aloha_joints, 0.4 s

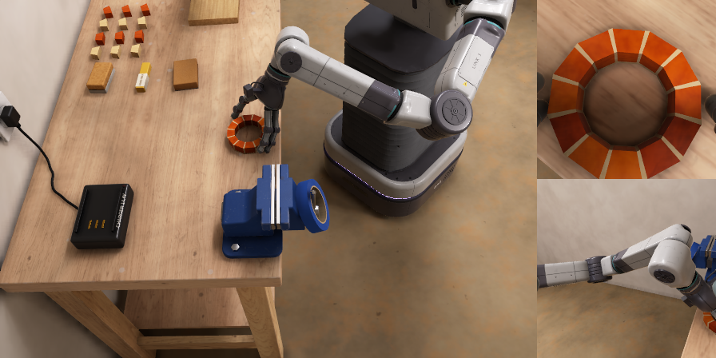R joints 48 67 0 124 -42 54 -119, 460 -165 330, 23 97 -7, 96 -24 -12, 126, tips 0 -75 146, 12 74 147, -12 74 147. L joints 86 20 -54 90 -138 91 -49, 721 12 23, 58 -11 -81, -18 -98 0, 117, tips 0 68 145, 12 -66 147, -12 -66 147. Torso joints 121. Camera 1191 672 978, -34 -45 -82, -71 70 -8
[1.508, 0.354, -0.938, 1.577, -2.409, 1.581, -0.847, 0.93, 0.000, 0.068, 0.145, 0.012, -0.066, 0.147, -0.012, -0.066, 0.147, 0.835, 1.166, 0.002, 2.156, -0.739, 0.940, -2.084, 1.00, 0.000, -0.075, 0.146, 0.012, 0.074, 0.147, -0.012, 0.074, 0.147, 0.121]

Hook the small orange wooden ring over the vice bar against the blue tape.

[1.508, 0.354, -0.938, 1.577, -2.409, 1.581, -0.847, 0.69, 0.000, 0.054, 0.146, 0.012, -0.052, 0.147, -0.012, -0.052, 0.147, 0.835, 1.167, 0.002, 2.156, -0.739, 0.940, -2.084, 1.00, 0.000, -0.075, 0.146, 0.012, 0.074, 0.147, -0.012, 0.074, 0.147, 0.121]
